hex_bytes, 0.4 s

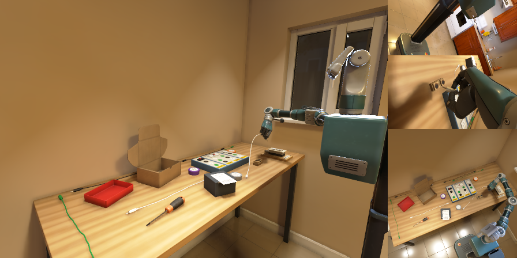R 520 287 1354, -31 95 5, -18 -1 -98, 1, tips 18 36 105, 19 59 108, 6 46 62, -10 43 56, -22 42 51. Base. Camera 453, 0 16 99, 100 -2 0

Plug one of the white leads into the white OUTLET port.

55D73578E93459FA63FFF7F880C7FA7FD7F37EF800800800800800800800800800800800800
